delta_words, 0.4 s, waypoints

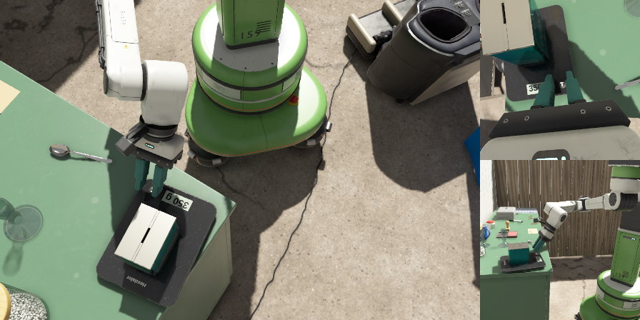R -177 859 328, -22 82 -52, -92 0 39, 26. Camera 917, 0 91 41, 100 0 0

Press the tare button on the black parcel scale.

R down 12 close 25
